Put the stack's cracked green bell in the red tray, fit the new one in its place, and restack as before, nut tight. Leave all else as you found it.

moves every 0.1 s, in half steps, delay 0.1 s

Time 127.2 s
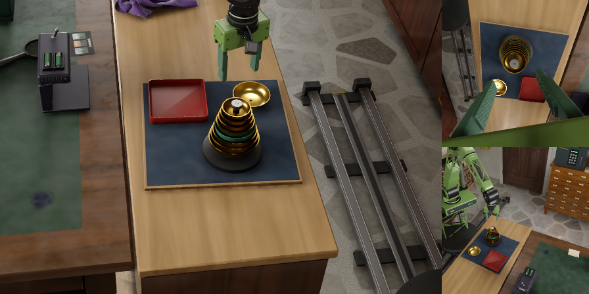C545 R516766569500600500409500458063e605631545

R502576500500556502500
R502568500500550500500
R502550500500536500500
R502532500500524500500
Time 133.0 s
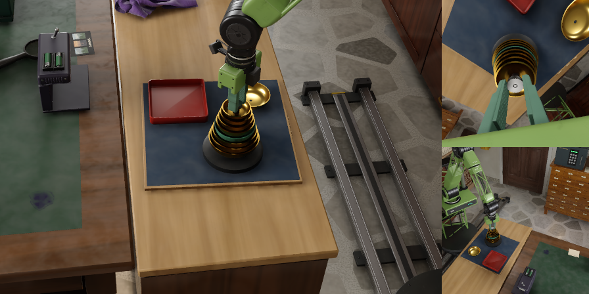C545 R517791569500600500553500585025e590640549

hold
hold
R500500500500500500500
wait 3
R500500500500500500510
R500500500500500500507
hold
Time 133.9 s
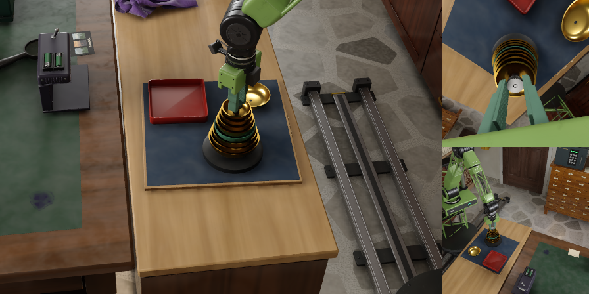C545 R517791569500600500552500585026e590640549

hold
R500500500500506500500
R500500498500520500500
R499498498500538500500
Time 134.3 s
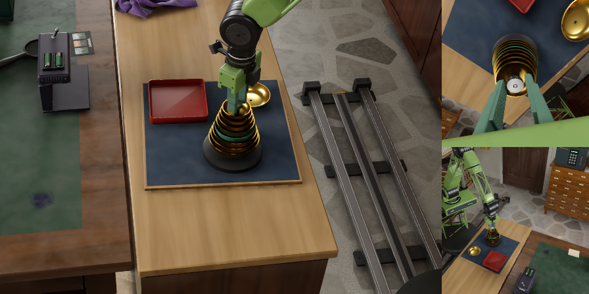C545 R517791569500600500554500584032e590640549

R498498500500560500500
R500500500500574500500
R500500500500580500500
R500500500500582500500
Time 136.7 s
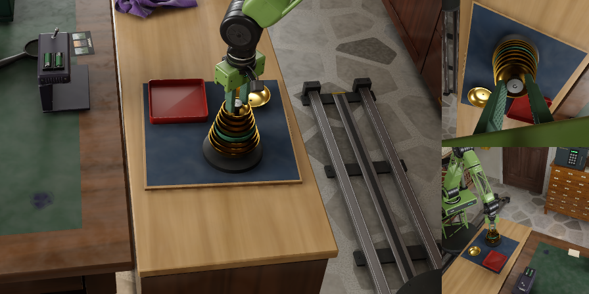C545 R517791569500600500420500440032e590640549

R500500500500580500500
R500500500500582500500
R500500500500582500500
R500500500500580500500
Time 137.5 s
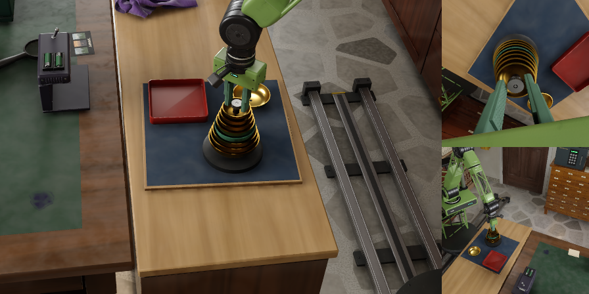C545 R517791569500600500417500556032e590640549

R500500500500580500500
R500500500500580500500
R500500500500578500500
R500500500500562500500
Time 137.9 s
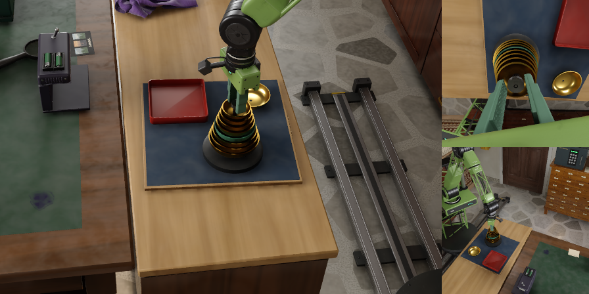C545 R517791569500600500464500593032e590640549

R500500500500540500500
R500500500502520500500
hold
R500500498500500500500
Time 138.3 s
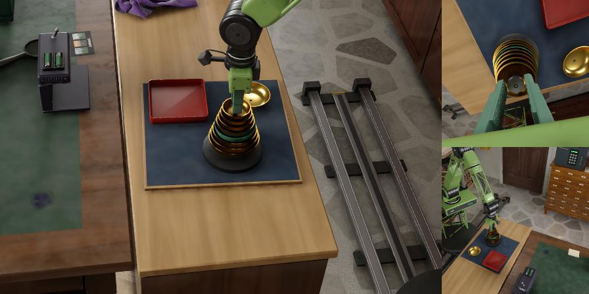C545 R517791569500600500497500600032e590640549

R500500500500500500489
R500500500500500500500
hold
hold
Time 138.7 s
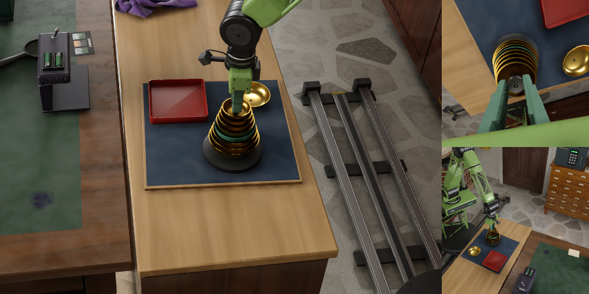C545 R517791569500600500498500600024e590640549

R500500498500496500500
R500500498500482500500
R500500498498464500500
R500500498498442500500
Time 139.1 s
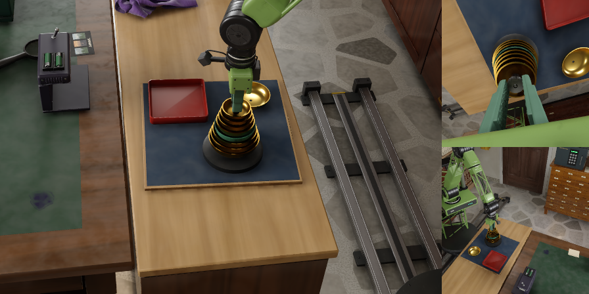C545 R517791569500600500492500600024e590640549

R500500498500426500500
R500500498500420500500
R500498498500418500500
R500498498500418500500
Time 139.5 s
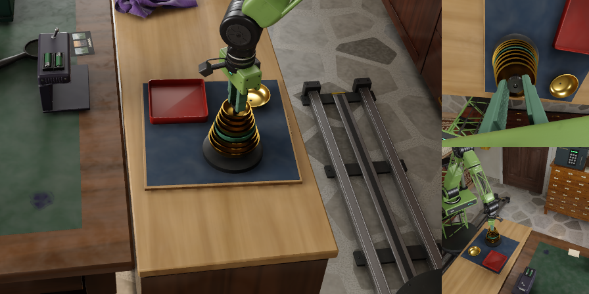C545 R517791569500600500445500583024e590640549

R500498498498418500500
R500498498498418500500
R500500500500418500500
R500500500500418500500
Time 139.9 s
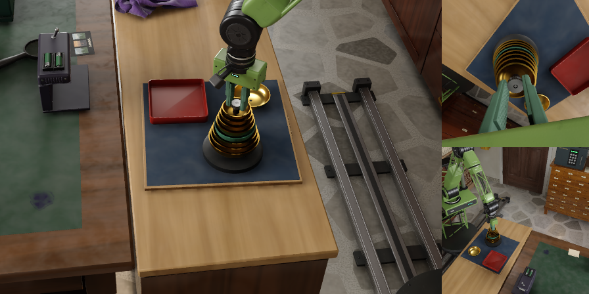C545 R517791569500600500407500536024e590640549

R500500500500418500500
R500500500500418500500
R500500500500418500500
R498500500500418500500
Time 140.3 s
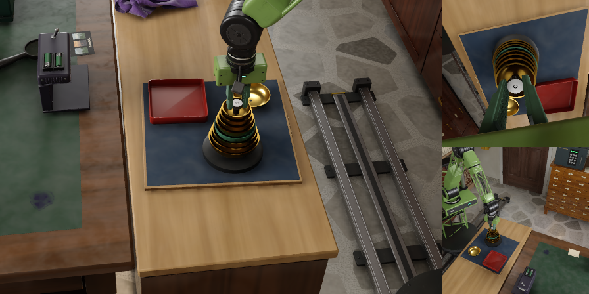C545 R517791569500600500403500475024e590640549

R498500500500418500500
R498500500500420500500
R498500500500420500500
R498498500500418500500
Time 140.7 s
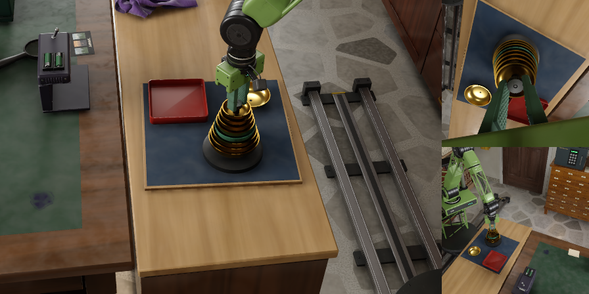C545 R517791569500600500436500424024e590640549

R498498500500418500500
R498498500500418500500
R499498498498418500500
R499500498498420500500
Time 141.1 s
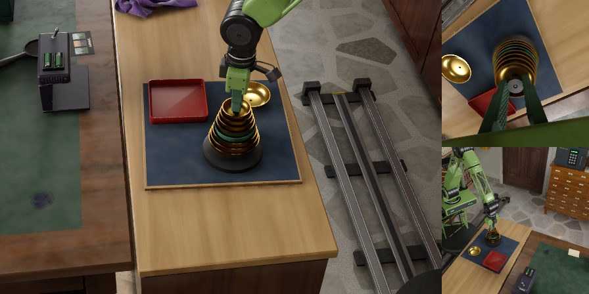C545 R517791569500600500492500400024e590640549

R499500498500420502500
R499500498500418502500
R499500498500418500500
R499500498500418500500
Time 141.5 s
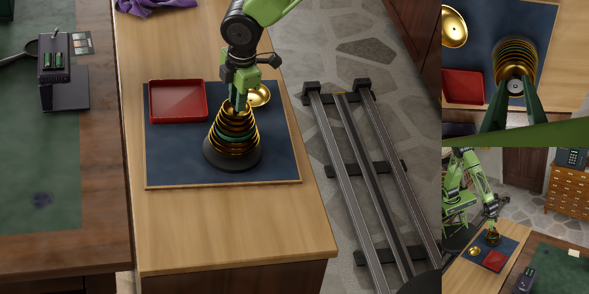C545 R517791569500600500551500414024e590640549

R499500498500418500500
R499500498500420500500
R499500498498420500500
R499500498498418500500
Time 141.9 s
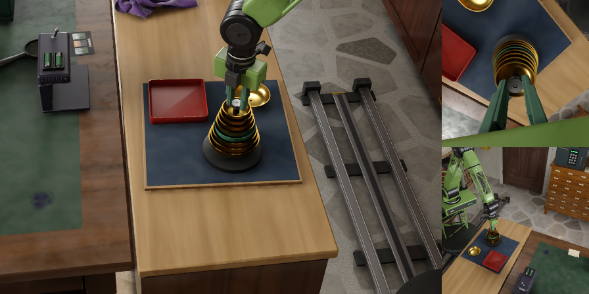C545 R517791569500600500591500459024e590640549

R499500498500418500500
R499500498500418500500
R499500496500418500500
R500500498500418500500
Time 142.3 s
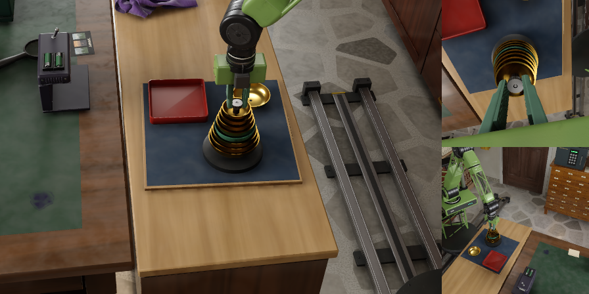C545 R517791569500600500598500520024e590640549

R500500498498420500500
R500498498498422500500
R500496498500438500500
R500496498500456500500
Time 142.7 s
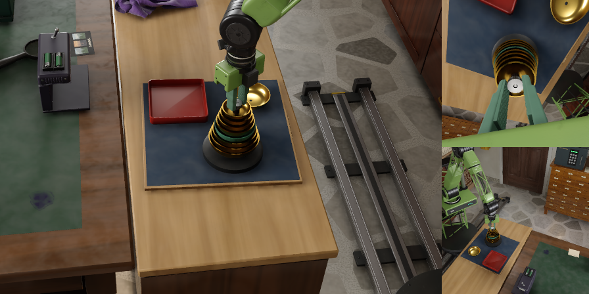C545 R517791569500600500569500572024e590640549

R500494498500476500500
hold
hold
R500500500500500500500
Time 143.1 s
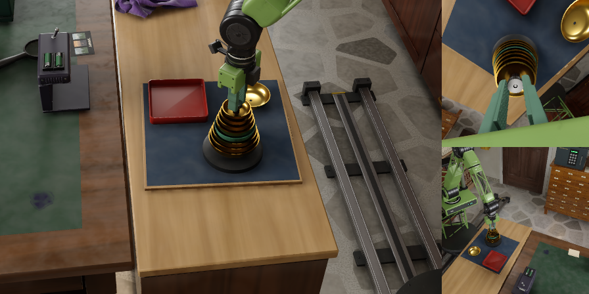C545 R517791569500600501552500585024e590640549

hold
hold
hold
R500500500500500500508
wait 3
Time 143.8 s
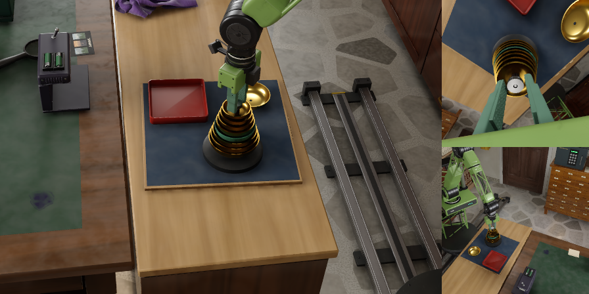C545 R517791569500600500552500585032e590640549

R500500500500502500500
R500500498500514500500
R500500498500530500500
R500500498500552500500
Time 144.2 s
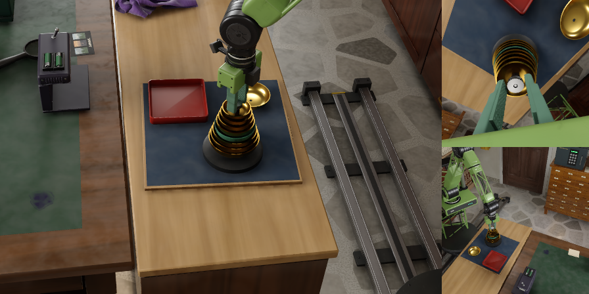C545 R517791569500600500558500581032e590640549

R500500500500570500500
R500500500500578500500
R500500500500582500500
R500500500500582500500
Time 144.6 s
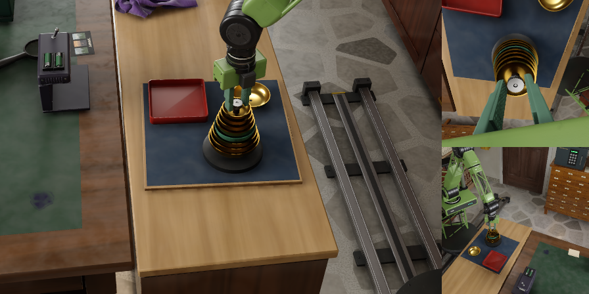C545 R517791569500600500591500541032e590640549

R500500500500580500500
R500500500500580500500
R500500500500582500500
R500500500500582500500
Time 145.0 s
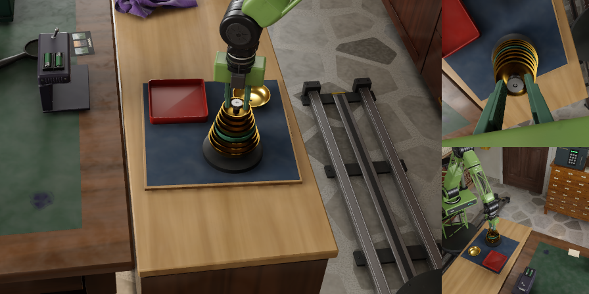C545 R517791569500600500598500481032e590640549

R500500500500582500500
R500500500500580500500
R500500500500580500500
R500500500500582500500
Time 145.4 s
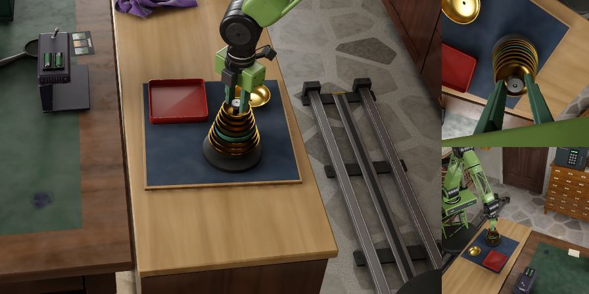C545 R517791569500600500569500427032e590640549

R500500500500582500500
R500500500500582500500
R500500500500580500500
R500500500500580500500
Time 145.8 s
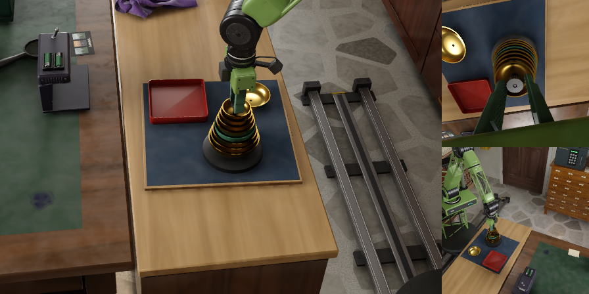C545 R517791569500600500513500401032e590640549

R500500500500582500500
R500500500500582500500
R500500500500580500500
R500500500500580500500
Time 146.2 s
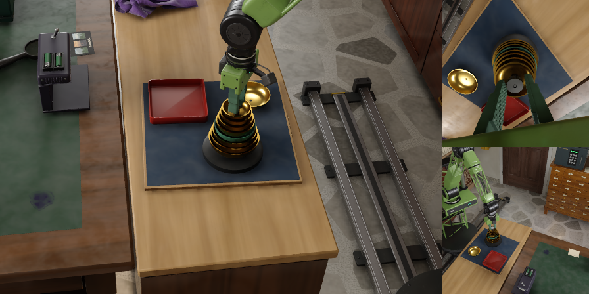C545 R517791569500600500454500411032e590640549

R500500500500582500500
R500500500500582500500
R500500500500582500500
R500500500500580500500
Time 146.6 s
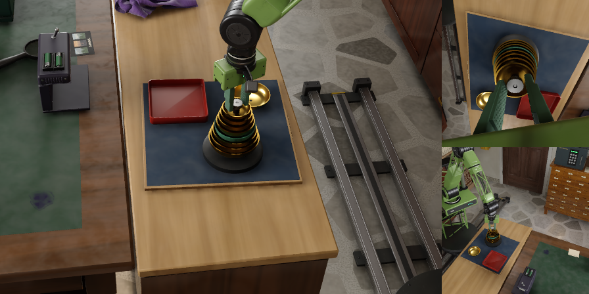C545 R517791569500600500411500455032e590640549

R500500500500580500500
R500500500500582500500
R500500500500582500500
R500500500500580500500
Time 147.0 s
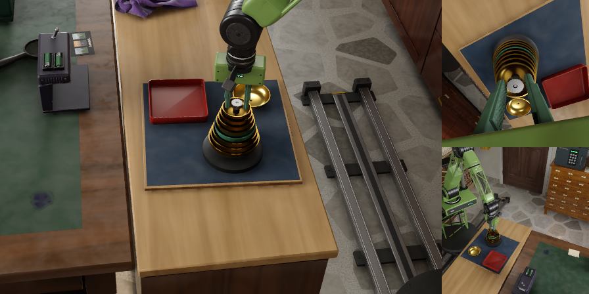C545 R517791569500600500401500515032e590640549

R500500500500580500500
R500500500500582500500
R500500500500582500500
R500500500500582500500
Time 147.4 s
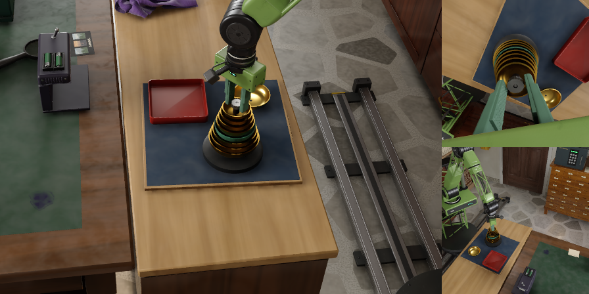C545 R517791569500600500428500569032e590640549

R500500500500580500500
R500500500500580500500
R500500500500568500500
R500500500500550500500
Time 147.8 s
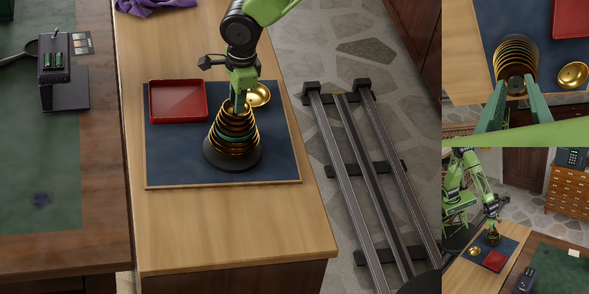C545 R517791569500600500480500598032e590640549

R500500500500528500500
hold
hold
R500500500500500498489
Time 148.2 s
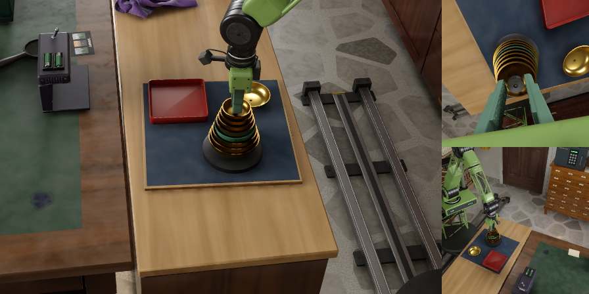C545 R517791569500600500497500600032e590640549

hold
R500500500500500500500
hold
hold
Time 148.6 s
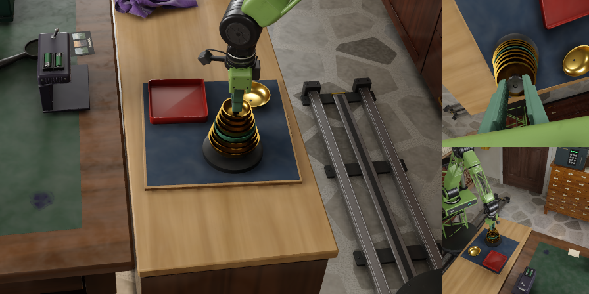C545 R517791569500600500497500600025e590640549

R500500498500488500500
R500500498500472500500
R500500498500452500500
R500500498500432500500
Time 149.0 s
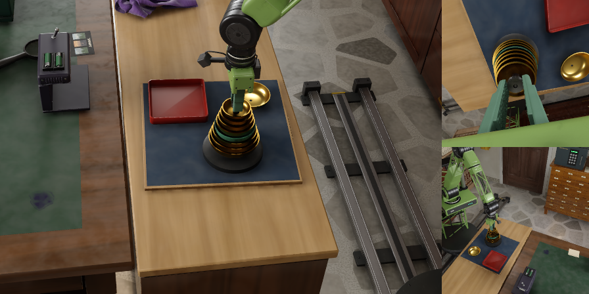C545 R517791569500600500483500599025e590640549

R500500498500420500500
R500500498500418500500
R500500498500418500500
R500500498500418500500
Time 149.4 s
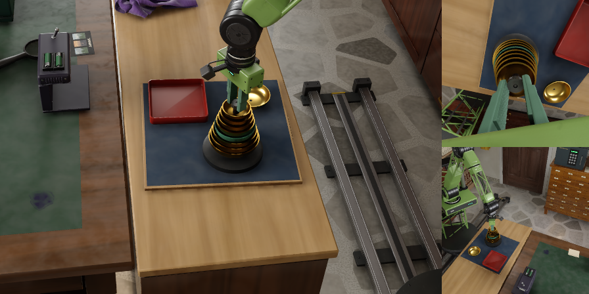C545 R517791569500600500432500573025e590640549

R500500498500418500500
R500500498500416500500
R500500498500416500500
R500500500498418500500
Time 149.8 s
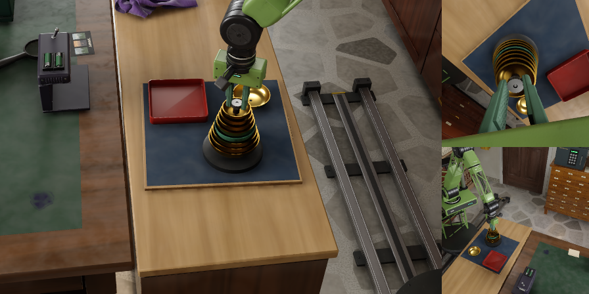C545 R517790569500600501402500520024e590640549

R500500500498418500500
R500500500500418500500
R500500500500418500500
R498500500500418500500
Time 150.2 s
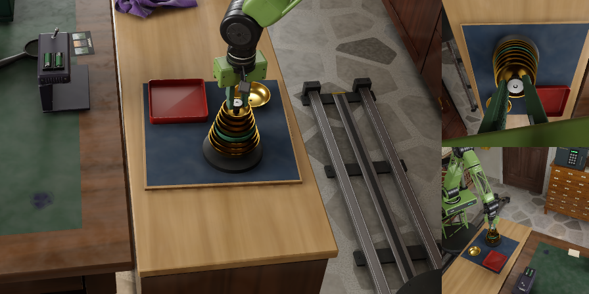C545 R517790569500600500409500459024e590640549

R498500500500418500500
R498500500500418500500
R498498500500418500500
R498498500500418500500
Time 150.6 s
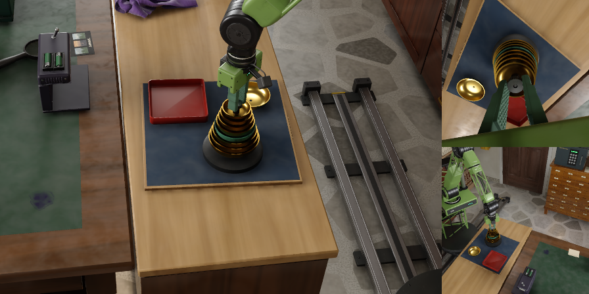C545 R517790569500600500450500414024e590640549

R498498500500420500500
R498498500500420500500
R499498498500418500500
R499498498500418500500
